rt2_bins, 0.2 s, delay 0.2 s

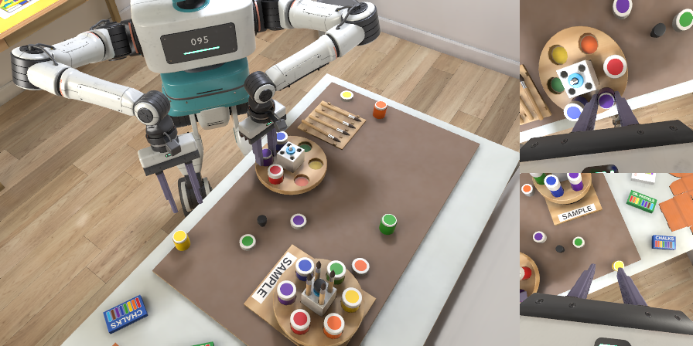R 549 -120 913, 34 6 -94, 17 -99 0, 52. L 392 115 833, 0 1 -100, 49 -87 -1, 39. Base. Camera 1188 -25 1790, -61 9 -79, 22 97 -6

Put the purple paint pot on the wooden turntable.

0 128 128 128 128 128 128 150 128 128 128 128 128 128 153 128 128 128
